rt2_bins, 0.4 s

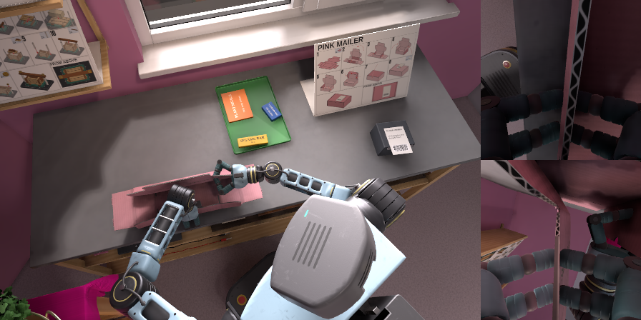R 489 -38 884, 60 79 -15, -79 54 -29, 0, tips 19 -8 107, 19 5 106, -19 3 101, -19 -10 104. L 459 87 787, 1 0 -100, 92 -40 1, 0, tips 19 10 106, 19 -3 105, -19 -5 107, -19 7 107. Base. Camera 95 146 1956, 33 -26 -91, -65 -76 -1

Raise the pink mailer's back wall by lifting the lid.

0 144 120 144 134 140 130 255 128 128 128 128 128 128 128 128 128 128 128 128 128 128 128 128 128 128 255 128 128 128 128 128 128 128 128 128 128 128 128 128 128 128
